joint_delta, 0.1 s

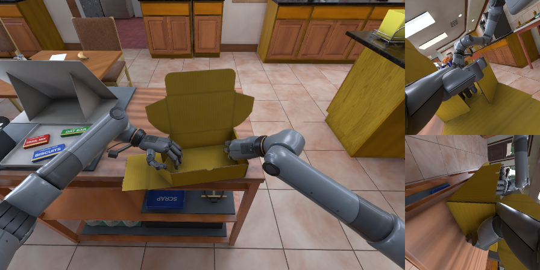R joints 17 50 -34 120 50 -47 -59, 567 -126 875, 68 -2 -73, -5 100 -7, 6, tips 17 35 123, 24 57 123, 6 58 122, -14 59 120. L joints 33 43 -30 84 117 -81 -69, 513 108 863, -22 -44 -87, 7 89 -46, 0, tips 80 -75 65, 25 -65 125, 6 -64 124, -14 -66 121. Torso joints 641. Base. Head 0 45. Camera 127 0 1399, 71 0 -70, 0 -100 0

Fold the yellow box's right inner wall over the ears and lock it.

R474488487492455540487494t501511496i500495498m500500501r500499500 L496497496498492507491500t500501503i500500500m500502500r500501500 T498 B500500500
